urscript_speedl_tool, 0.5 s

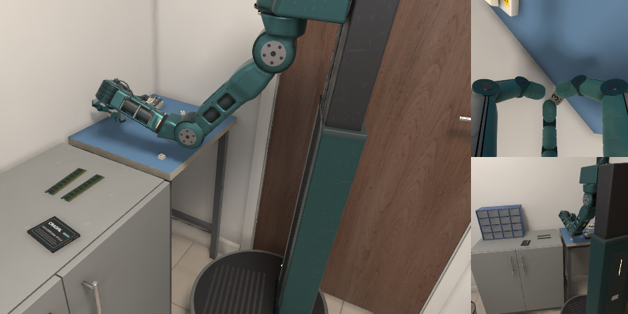R -392 575 1201, -36 77 53, -32 44 -84, 17, tips 0 -15 135, 15 9 136, -15 9 137. Base. Camera 632, 5 52 86, 100 -9 0

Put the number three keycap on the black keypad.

speedl(in_tool([0.033, -0.027, -0.042, -0.05, -0.45, 1.20]), a=5)
rq_move(252)
set_thumb([0.000, 0.000, 0.000])
set_index([0.000, 0.000, 0.000])
set_middle([0.000, 0.000, 0.000])
set_base([0.000, 0.000, 0.000])
